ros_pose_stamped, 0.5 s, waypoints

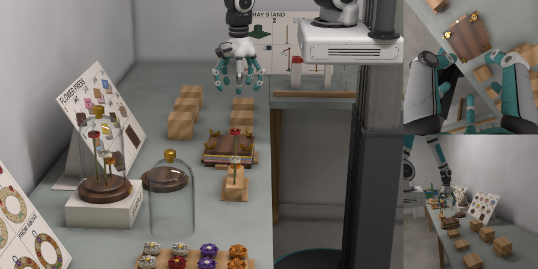R 354 169 222, 1 0 -100, 8 -100 0, 93, tips 0 -55 146, 52 -17 146, 32 44 146, -32 44 146, -52 -17 146. Base. Camera 293 1940 730, 9 -93 -35, -100 -9 -1
pose: {position: {x: 0.3538, y: 0.1693, z: 0.2221}, orientation: {x: 0.999, y: 0.038, z: 0.003, w: 0.000}}
gripper: {position: 0.0933}
thumb: {thumb_x: 0.0000, thumb_y: -0.0545, thumb_z: 0.1463}
index: {index_x: 0.0520, index_y: -0.0172, index_z: 0.1463}
middle: {middle_x: 0.0320, middle_y: 0.0439, middle_z: 0.1463}
ring: {ring_x: -0.0325, ring_y: 0.0445, ring_z: 0.1460}
little: {little_x: -0.0523, little_y: -0.0166, little_z: 0.1464}
base: {forward: 0.0000, left: 0.0000, turn_left: 0.000}

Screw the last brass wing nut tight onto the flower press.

pose: {position: {x: 0.3520, y: 0.1694, z: 0.2255}, orientation: {x: 0.999, y: 0.044, z: 0.002, w: -0.001}}
gripper: {position: 0.0936}
thumb: {thumb_x: 0.0000, thumb_y: -0.0539, thumb_z: 0.1463}
index: {index_x: 0.0524, index_y: -0.0169, index_z: 0.1461}
middle: {middle_x: 0.0317, middle_y: 0.0433, middle_z: 0.1463}
ring: {ring_x: -0.0326, ring_y: 0.0448, ring_z: 0.1460}
little: {little_x: -0.0527, little_y: -0.0166, little_z: 0.1464}
base: {forward: -0.0001, left: 0.0001, turn_left: 0.000}
